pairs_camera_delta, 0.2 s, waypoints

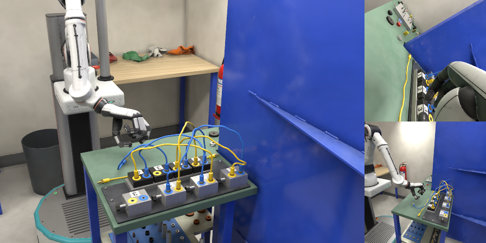R -180 96 1440, 29 96 2, 95 -29 7, 13, tips 24 42 155, 25 91 157, 9 62 105, -14 57 94, -30 56 85. Base. Camera 787, 2 -91 -41

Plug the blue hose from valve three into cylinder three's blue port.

position x=-14 y=+0 z=-1 rotation rx=+7.5 ry=+3.9 rz=+4.0 grip=+1 thumb thumb_x=+0 thumb_y=+0 thumb_z=+0 index index_x=+0 index_y=+0 index_z=-1 middle middle_x=+0 middle_y=+0 middle_z=+0 ring ring_x=+0 ring_y=+0 ring_z=-1 little little_x=+0 little_y=+0 little_z=-1 | base forward=+0 left=+0 turn_left=+0.0
